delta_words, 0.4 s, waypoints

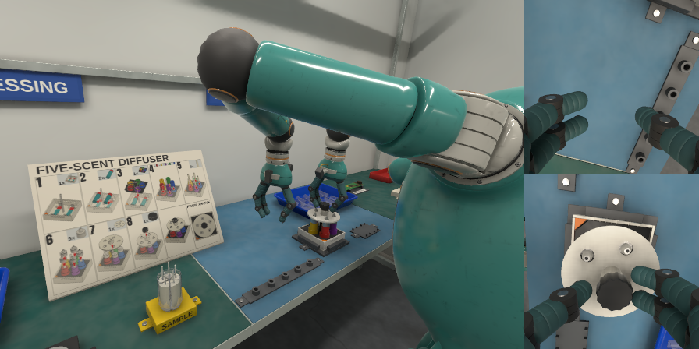R 212 308 742, -4 100 4, -76 -6 65, 32, tips 0 -25 146, 12 24 146, -12 25 147. L 46 305 651, 0 100 1, 81 0 -59, 39, tips 0 29 145, 12 -28 146, -12 -28 146. Base. Camera 436, 1 28 96, 100 -5 0

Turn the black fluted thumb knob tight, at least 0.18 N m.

R away 2 ccw 51 close 1t500500500i500499500m500499500 L right 0 tipaway 0 close 1t500500500i500500500m500500500 B500500500
